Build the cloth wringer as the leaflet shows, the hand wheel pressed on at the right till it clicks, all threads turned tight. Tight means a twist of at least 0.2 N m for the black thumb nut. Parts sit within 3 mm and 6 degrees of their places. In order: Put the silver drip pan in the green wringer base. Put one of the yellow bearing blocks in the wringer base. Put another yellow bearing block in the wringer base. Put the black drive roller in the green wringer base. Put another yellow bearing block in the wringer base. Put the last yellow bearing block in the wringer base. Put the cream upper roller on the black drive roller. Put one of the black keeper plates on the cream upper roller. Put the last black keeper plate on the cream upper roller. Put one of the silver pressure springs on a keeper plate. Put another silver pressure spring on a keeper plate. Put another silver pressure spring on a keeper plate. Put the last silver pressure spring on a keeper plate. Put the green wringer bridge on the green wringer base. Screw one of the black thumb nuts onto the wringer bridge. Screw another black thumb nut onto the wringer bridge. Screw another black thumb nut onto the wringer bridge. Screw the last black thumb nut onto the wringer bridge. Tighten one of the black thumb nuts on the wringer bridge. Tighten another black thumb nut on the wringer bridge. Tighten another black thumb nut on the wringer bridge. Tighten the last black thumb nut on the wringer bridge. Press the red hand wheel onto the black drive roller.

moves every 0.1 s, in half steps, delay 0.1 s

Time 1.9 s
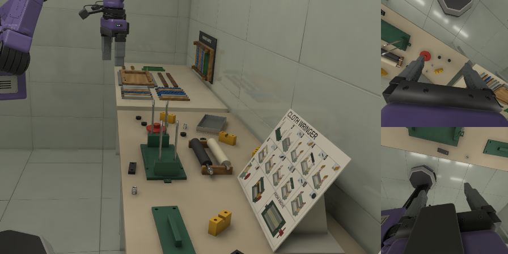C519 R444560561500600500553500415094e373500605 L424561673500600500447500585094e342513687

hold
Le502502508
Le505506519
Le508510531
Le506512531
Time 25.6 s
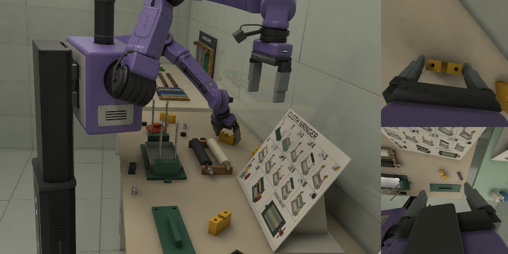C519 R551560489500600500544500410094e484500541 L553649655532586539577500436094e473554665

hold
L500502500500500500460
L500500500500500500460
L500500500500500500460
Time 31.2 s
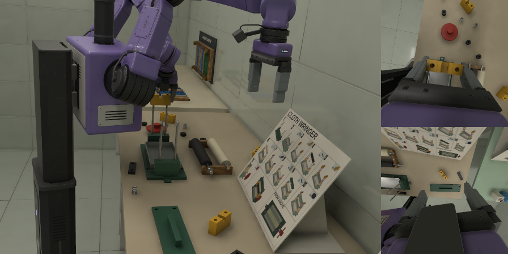C519 R551560489500600500544500410094e484500541 L479604623490586550598500519076e445506650

hold
hold
hold
L500508500
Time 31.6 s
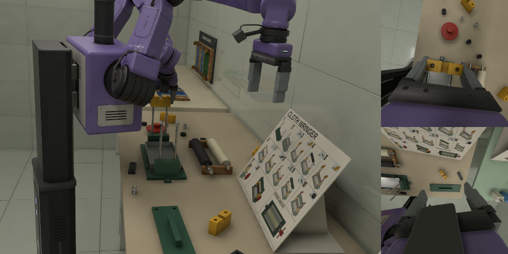C519 R551560489500600500544500410094e484500541 L479605623490586549598500519076e446506650

L500520500
L498542500
L498558500
L500570500e551530489
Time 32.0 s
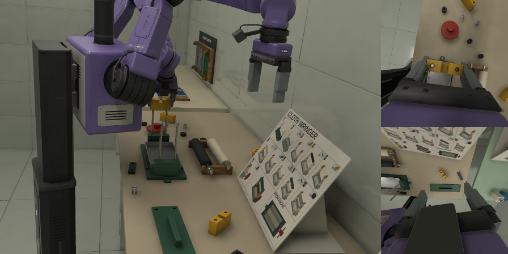C519 R550560489500600500544500410094e484500541 L479609623490586550598500519076e448507650

L500576500e555534488
L500578498e554538486
L500578498e551540483
L500574498e549540483
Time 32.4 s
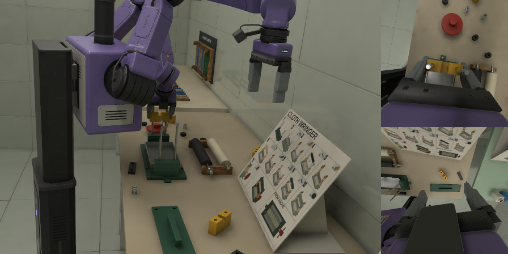C519 R551560489500600500544500410094e484500541 L479622623490586550598500519076e457512647

L500568498
L498552500
L498536500
hold
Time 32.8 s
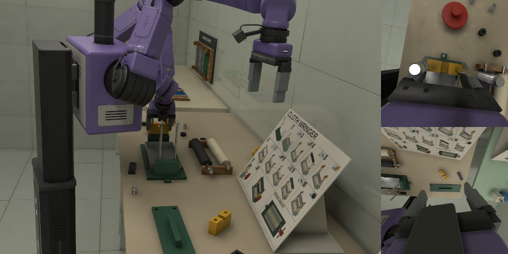C519 R551560489500600500544500410094e484500541 L479633623490586550598500519076e465519644

hold
hold
hold
L500504500500500500513
hold
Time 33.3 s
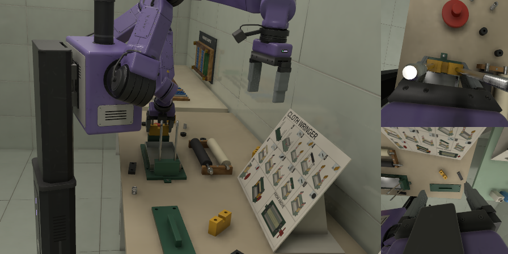C519 R550560489500600500544500410094e484500541 L479634623490586550598500519076e466520643

L500502500
hold
hold
hold
L502484491
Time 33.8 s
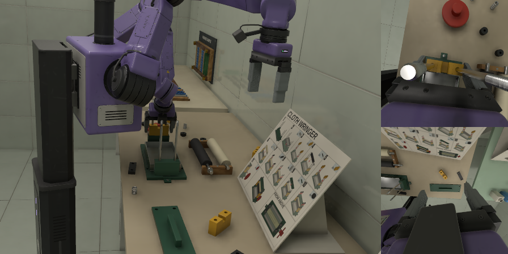C519 R551560489500600500544500410094e484500541 L479634623490586550598500519089e467520643

L503464481
L505434470e469468500
L506406466e453456504
L503382472e435446513
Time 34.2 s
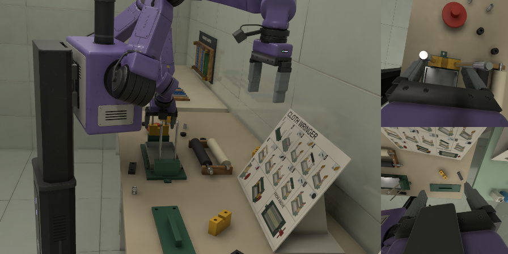C519 R551560489500600500544500410094e484500541 L480628620491586550598500519089e464517642

L502370483e422442518
L504366493500502500500e419446521
L510372498500506502500e425456521
L525396502500516502500
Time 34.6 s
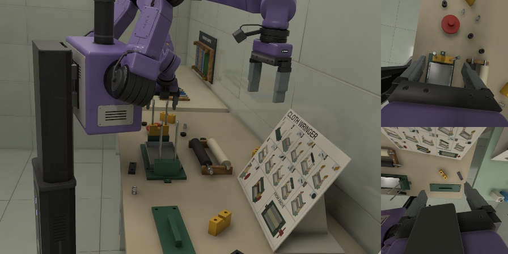C519 R550560489500600500544500410094e484500541 L481606617492587549598499518089e452508645

L544426503500526502500
L569464505502542501500
L592498503502556500503
L613528504502568500500e560556534
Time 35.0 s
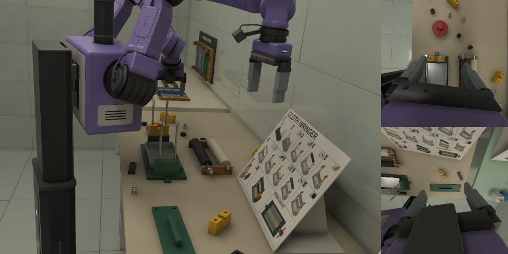C519 R550560489500600500544500410094e484500541 L488595617499586550600500501089e446505649

L625548503500574500500e572574546
L630558502500578498500e573588551
L630562500500580498500e566596555
L630562498500582498500
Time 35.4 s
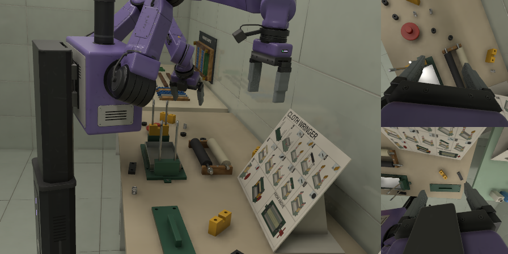C519 R551560489500600500544500410094e484500541 L509602617519586546592501460092e457516655

L630562498500582498500
L630562498500582498500
L630562498499582496500e527612551
L629562496499582496500e522612544
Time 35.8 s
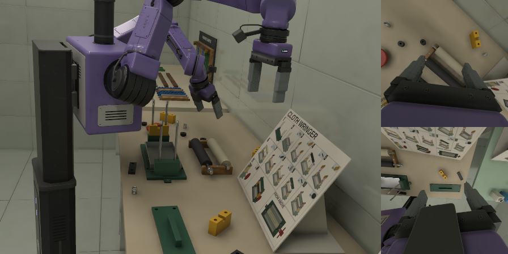C519 R551560489500600500544500410094e484500541 L531612617538587532564501423092e466533663

L627562496499582496500e521612532
L625562495499582496500
L625562495499582496500
L623562495497582497500
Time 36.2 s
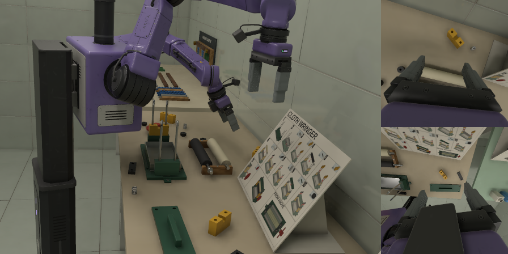C519 R551560489500600500544500410094e484500541 L552622616548587512522501402092e470551669

L620562494499582496500e527594477
L610556494499576496500e529590462
L598550496499566496500e528586449
L574536498497550497500
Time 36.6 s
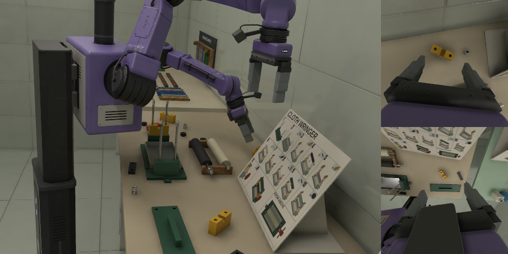C519 R551560489500600500544500410094e484500541 L571632615548587489477500403092e474566665

L549524498497534497500
L526514497
L512508497500508498500
hold
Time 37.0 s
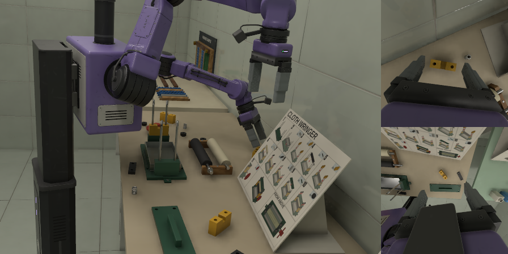C519 R551560489500600500544500410094e484500541 L580636614546587479459500409092e478574658

hold
hold
L498506500
L498516500
L498532500
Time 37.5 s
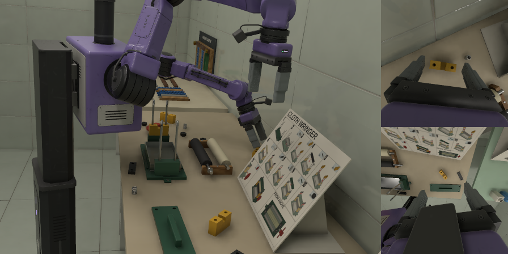C519 R551560489500600500544500410094e484500541 L580637614546586479458500409092e478575657

L500546500
L502554501
L502552500
L500542500
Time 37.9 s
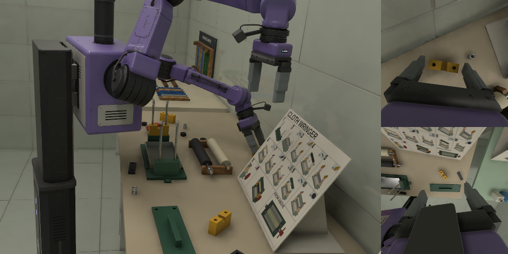C519 R551560489500600500544500410094e484500541 L580643614545587479458500409092e478578655

L500528500
hold
hold
hold
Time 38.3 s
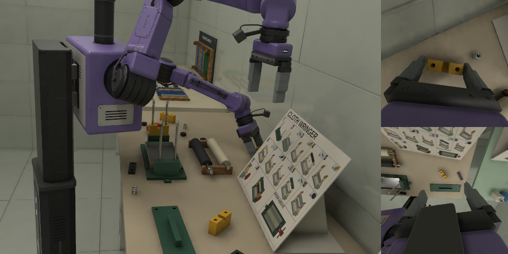C519 R551560489500600500544500410094e484500541 L580649614546586479458500409092e478581654

L498500500500500498460
L498500500500500498460
L500500500500500500460
L500500500500500500490
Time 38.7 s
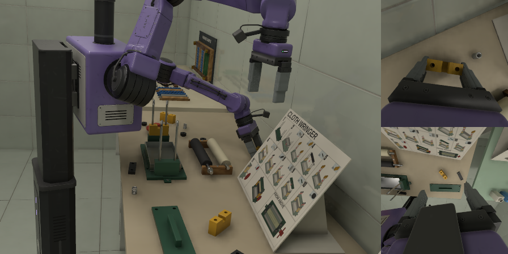C519 R551560489500600500544500410094e484500541 L580649614546586479458500409075e478581654

L500498500500500500490
L500488500500500500490
L498474499e500494508
L488454495500504500500
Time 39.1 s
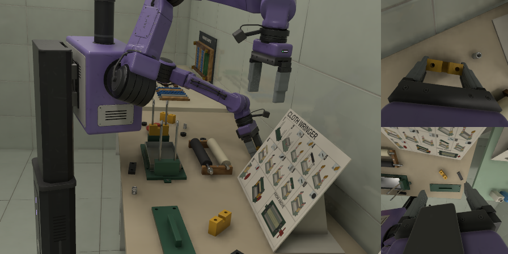C519 R551560489500600500544500410094e484500541 L580649614546586479458500409076e478580654

L474440486500508500500
L449430470500516500500
L423432456500524500500e474458560
L401436443500530500500e465464565
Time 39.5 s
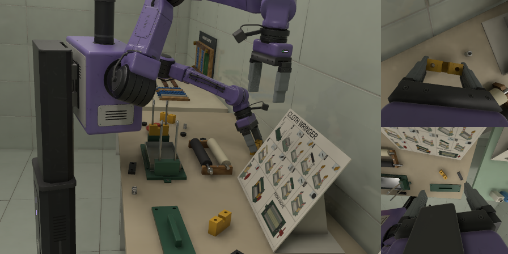C519 R551560489500600500544500410094e484500541 L577642613546586478456500410076e477576659

L389438436500534502500e463468559
L384438433500536502500
L384440433500536502500
L384442433499536502500e473468538
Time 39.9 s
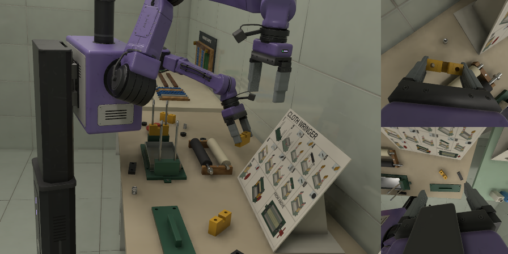C519 R551560489500600500544500410094e485500541 L559630602541586470440501420076e471570670

L382442433499538502500e474472529
L382440433499538502500e477470524
L380440434500538502500e480468520
L382440433500536502500e486468512
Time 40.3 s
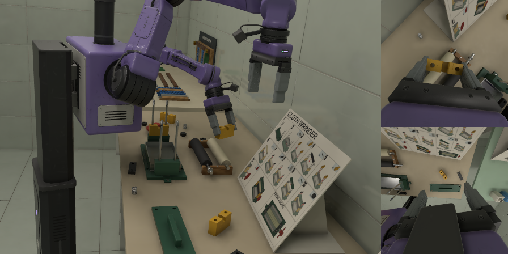C519 R551560489500600500544500410094e484500541 L540620591534586462424501435076e466564675

L382440433500536502500e491472506
L382440433500536502500
L382440433500536500500
L382440433500536500500
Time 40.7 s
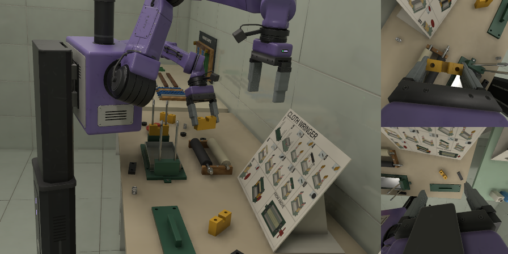C519 R551560489500600500544500410094e484500541 L520610580525586456413501451076e464559677

L382442435500536502500e505468488
L392446441500534502500
L404452448499530502500
L428462461498524500500
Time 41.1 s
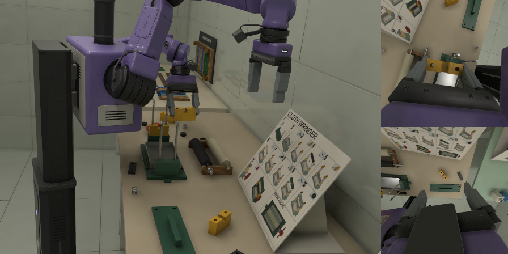C519 R550560489500600500544500410094e484500541 L501600570516586452405501470076e465553675

L450474474498516500500
L471486485
hold
hold
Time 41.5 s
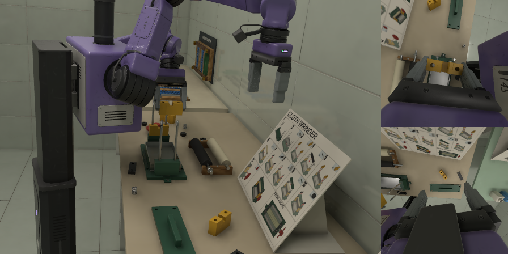C519 R550560489500600500544500410094e484500541 L491595564511586450402501480076e465550673

L500500500
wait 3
L500502494
L502504485
L506508474
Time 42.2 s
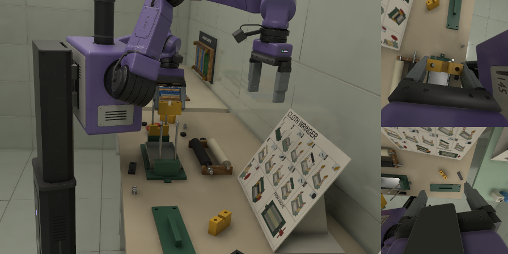C519 R551560489500600500544500410094e484500541 L491595564510586450402500481076e466550673

L506512467
L505518472
L502522483500502500500e516516483
L500522494
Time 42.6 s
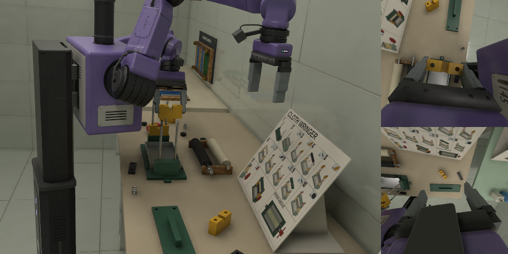C519 R551560489500600500544500410094e484500541 L491597559510586450402500481076e469549669

L500518500500500500500
hold
L500504500
hold
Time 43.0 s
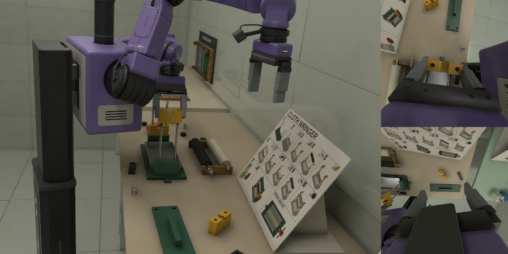C519 R551560489500600500544500410094e484500541 L492600559510586450402500481076e470552668

hold
L500500500
hold
L500502500
L500508500
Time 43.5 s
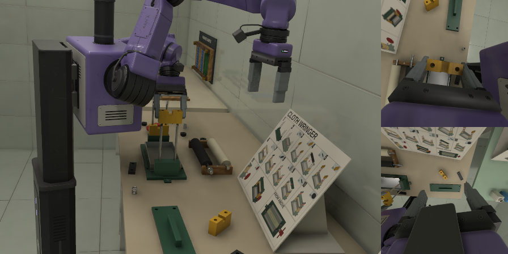C519 R551560489500600500544500410094e484500541 L492600558510586450402500481076e470552668

L500514500
L500520500
L500520502
L500518502
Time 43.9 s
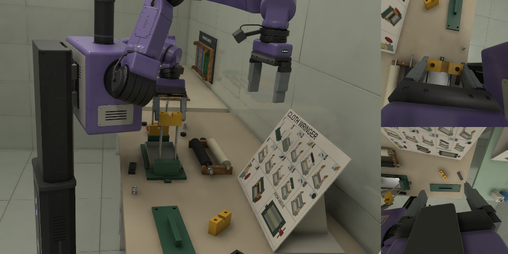C519 R551560489500600500544500410094e484500541 L492603558510586450402500481076e471553668

hold
L500512500
hold
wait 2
L500510500
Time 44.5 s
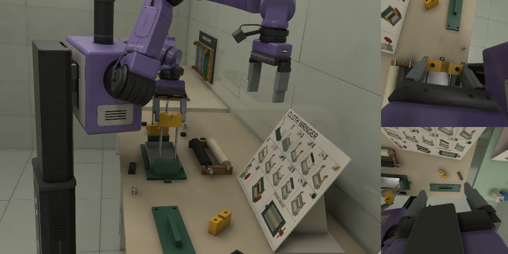C519 R550560489500600500544500410094e484500541 L492603558510586449402500481076e470553669

L498508500
L498506500
L498504499
hold
L495504497
L496506499
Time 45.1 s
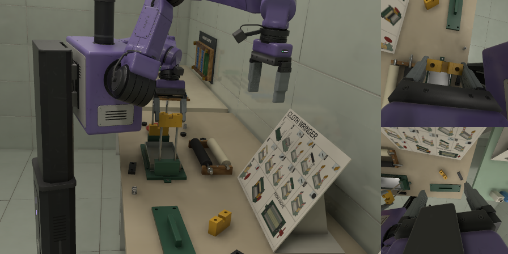C519 R551560489500600500544500410094e484500541 L492603558510586450402500481076e471553668

hold
L500504502
L500504502
hold
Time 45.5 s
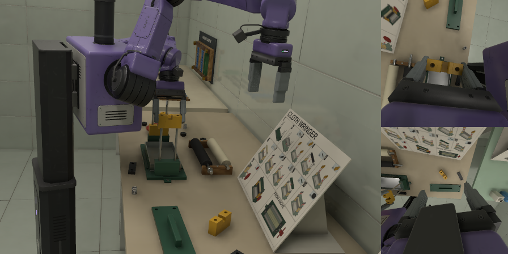C519 R551560489500600500544500410094e484500541 L491604558510586450402500481076e471553668

hold
hold
L500510500
L500522500
L500542500
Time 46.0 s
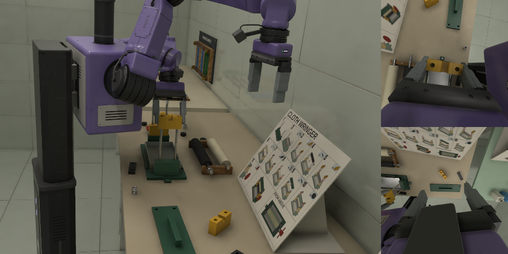C519 R551560489500600500544500410094e484500541 L492605558510586450402500481076e471554668

L500558500e507536496
L500570500e506546500
L498576500e506546499
L499578502e504546499
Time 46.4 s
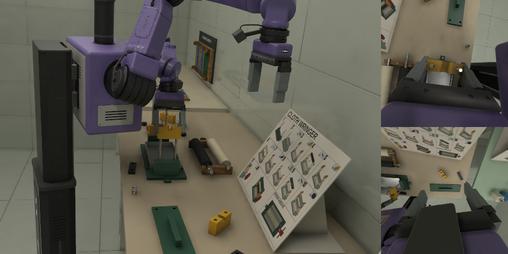C519 R551560489500600500544500410094e484500541 L492615558510586450402500481076e472559668

L498578500e506544499
L498574500e503546495
L500568500e502544493
L500554500
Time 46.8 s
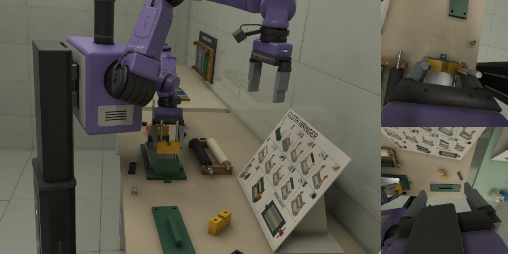C519 R551560489500600500544500410094e484500541 L492628558510586450402500481076e472566668

L500536502
L499518502
hold
L500504500
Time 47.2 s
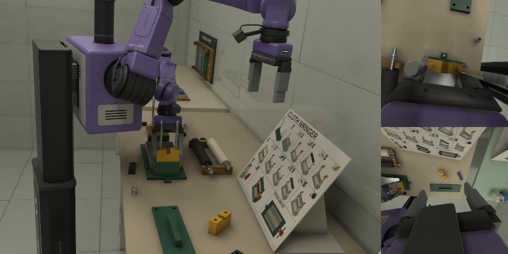C519 R551560489500600500544500410094e485500541 L492634559510586450402500481076e472571667

hold
hold
L500504500500500500513
hold
hold
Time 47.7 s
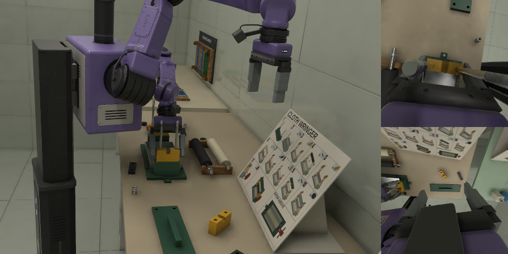C519 R550560489500600500544500410094e485500541 L492634559510586450402500481089e472571667

hold
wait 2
L498484509
L495466522
L495440547502496501500
